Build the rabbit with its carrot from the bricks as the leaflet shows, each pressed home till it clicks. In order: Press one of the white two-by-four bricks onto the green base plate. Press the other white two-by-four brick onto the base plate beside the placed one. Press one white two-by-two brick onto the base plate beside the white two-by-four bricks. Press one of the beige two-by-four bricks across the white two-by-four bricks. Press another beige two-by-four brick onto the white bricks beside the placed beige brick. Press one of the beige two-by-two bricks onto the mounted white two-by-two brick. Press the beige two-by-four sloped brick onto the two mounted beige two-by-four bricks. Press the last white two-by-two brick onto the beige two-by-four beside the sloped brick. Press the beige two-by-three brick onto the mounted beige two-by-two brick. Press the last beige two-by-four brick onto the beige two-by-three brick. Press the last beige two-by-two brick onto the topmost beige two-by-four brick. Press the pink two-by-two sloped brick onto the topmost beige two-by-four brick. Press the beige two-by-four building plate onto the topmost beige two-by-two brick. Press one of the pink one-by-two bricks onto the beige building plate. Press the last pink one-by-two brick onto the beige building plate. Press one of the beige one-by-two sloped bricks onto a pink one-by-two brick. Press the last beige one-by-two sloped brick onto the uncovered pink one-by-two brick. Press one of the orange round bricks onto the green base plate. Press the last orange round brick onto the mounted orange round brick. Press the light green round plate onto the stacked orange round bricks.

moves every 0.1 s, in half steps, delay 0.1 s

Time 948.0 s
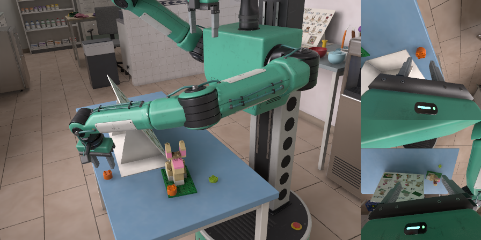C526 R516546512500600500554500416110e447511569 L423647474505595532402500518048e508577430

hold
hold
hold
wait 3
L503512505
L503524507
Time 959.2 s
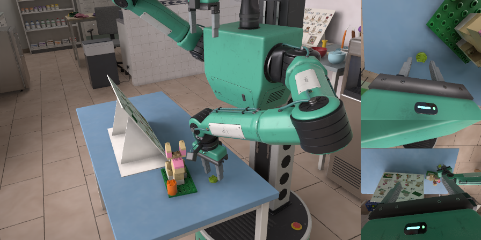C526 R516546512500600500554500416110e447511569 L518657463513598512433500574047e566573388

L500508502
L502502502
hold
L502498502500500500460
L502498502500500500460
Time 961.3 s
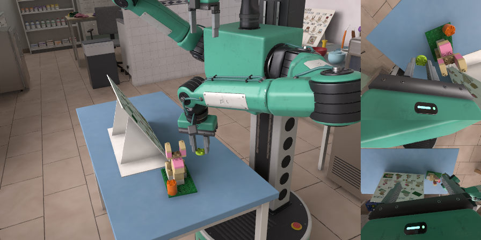C526 R516546512500600500554500416110e447511569 L502626455505598517403500525030e570558388

L416534457498452502500e465514507
L429540463498454502500
L449542476498460502500
L470540487498470500500
L488532496500482500500
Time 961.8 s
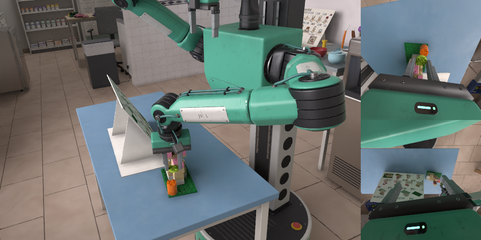C526 R516546512500600500554500416110e447511569 L483637445498599517402501482030e562562390

L498518500500490502500
L502508500
hold
hold
hold
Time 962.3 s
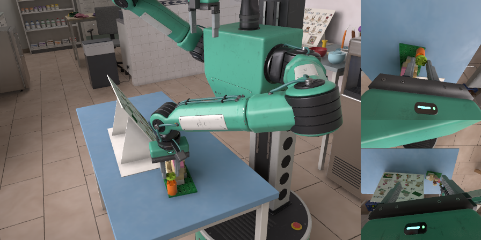C526 R516546512500600500554500416110e447511569 L482640444496599516402500478030e562563390

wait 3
L500500514
L500504524500498500500
L502512516
L503520505
L502522500e494506501
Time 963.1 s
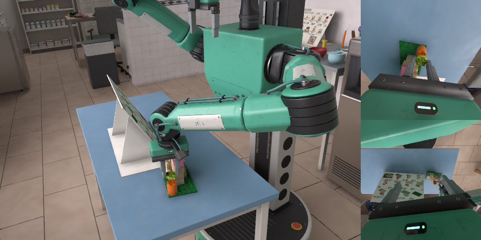C526 R516546512500600500554500416110e447511569 L482642447496599516403500477030e561565390

L502522502
L499516506
L499512508
L499504506
hold
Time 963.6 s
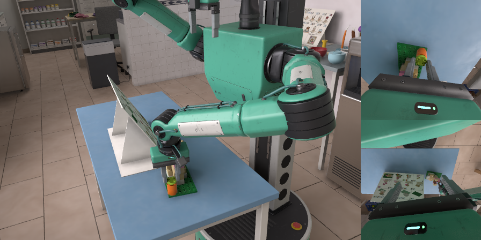C526 R516546512500600500554500416110e447511569 L482647448496599516403500477030e559566391

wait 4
L500500502
L500504502
L500510502
L502514502498502500500
L502514502
L502510502500500500500
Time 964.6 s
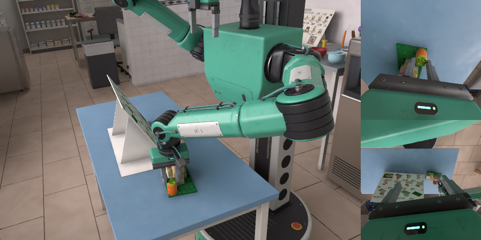C526 R516546512500600500554500416110e447511569 L482647448496599516403500478030e558566391

hold
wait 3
L502504502
L502500502500500500511
L502498502
hold
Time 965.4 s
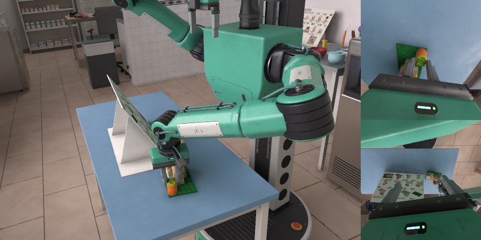C526 R516547512500600500554500416110e447511569 L482648448496599516403499478041e559567391

hold
L500496502
L500484498
L501468496
L501450494
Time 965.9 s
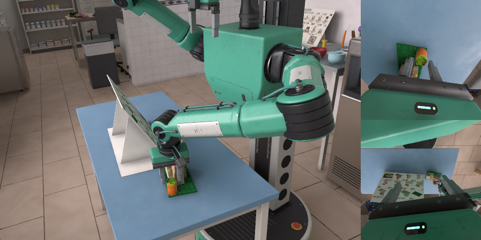C526 R516546512500600500554500416110e447511569 L482644447496599516403499478041e560565390

L503438492500500500539e512468500
L505422491
L507412491
L511406492
L511408492e522460501
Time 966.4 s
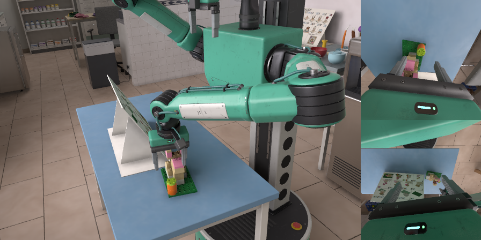C526 R516546512500600500554500416110e447511569 L484624444496599516403499478080e566556390

L509422493
L507440495
L506462499
L504476501
hold
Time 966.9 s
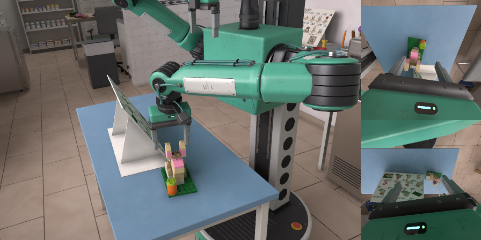C526 R516546512500600500554500416110e447511569 L486610443496599516403499478080e569550390

hold
hold
hold
hold
hold
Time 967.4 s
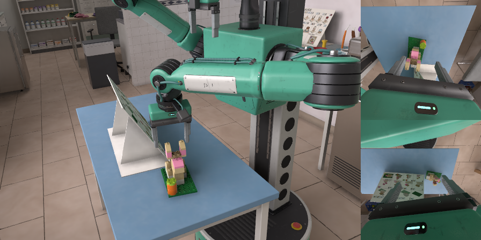C526 R516546512500600500554500416110e447511569 L486610443496599516403500478080e569550390

hold
hold
hold
hold
hold
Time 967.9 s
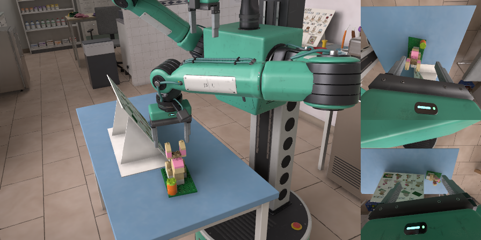C526 R516546512500600500554500416110e447511569 L486610443496599516403500478080e569550390

done
